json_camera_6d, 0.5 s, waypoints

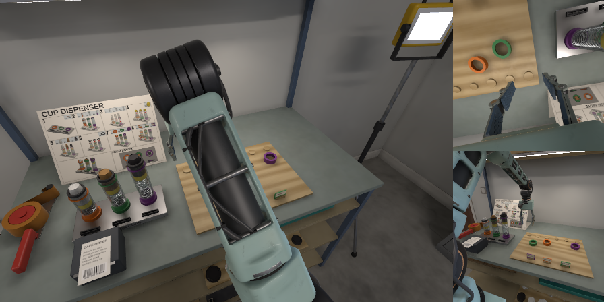R -158 4 832, -5 69 72, -90 28 -33, 72. Base. Camera 691, 0 -76 -65
{"arm": {"position": [-0.158, 0.004, 0.832], "rotation": [0.432, 0.666, -0.608, -0.901, 0.279, -0.333], "gripper": 0.072}, "base": [0.000, 0.000, 0.000]}

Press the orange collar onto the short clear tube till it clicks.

{"arm": {"position": [0.018, 0.041, 0.891], "rotation": [0.432, 0.678, -0.594, -0.900, 0.283, -0.332], "gripper": 0.072}, "base": [0.000, 0.000, 0.000]}
